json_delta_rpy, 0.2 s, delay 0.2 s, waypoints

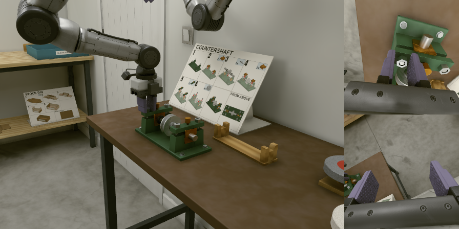R 593 -162 454, 25 72 -64, 94 -34 -1, 94. L 196 86 101, 0 0 -100, 6 -100 0, 25. Base. Camera -651 594 437, 76 -55 -34, -58 -81 2

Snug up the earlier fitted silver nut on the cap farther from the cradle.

{"right": {"position": {"x": 0.0, "y": 0.1, "z": 0.1}}, "left": {"position": {"x": 0.4, "y": 2.1, "z": 30.1}, "rotation": {"roll": 0.0, "pitch": 0.0, "yaw": 0.1}, "grip": 0.69}, "base": {"forward": -0.2, "left": -0.1, "turn_left": 0.0}}
